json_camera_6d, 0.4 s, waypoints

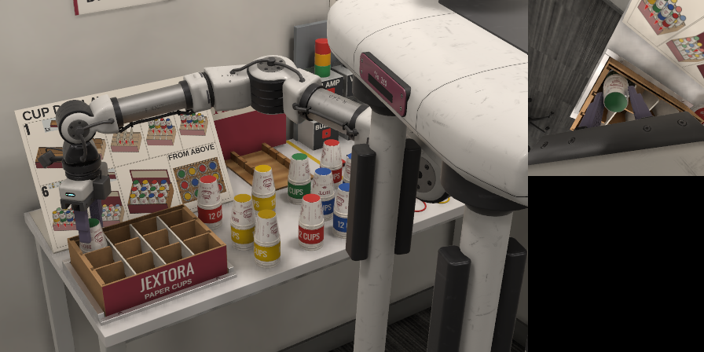R -331 102 1464, 1 88 47, 24 -46 86, 42. Base. Camera 869, -1 -88 -47
{"arm": {"position": [-0.331, 0.102, 1.464], "rotation": [-0.971, -0.101, 0.218, 0.240, -0.456, 0.857], "gripper": 0.042}, "base": [0.000, 0.000, 0.000]}

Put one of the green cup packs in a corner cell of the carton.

{"arm": {"position": [-0.331, 0.103, 1.464], "rotation": [-0.971, -0.099, 0.219, 0.240, -0.456, 0.857], "gripper": 0.054}, "base": [0.000, 0.000, 0.000]}
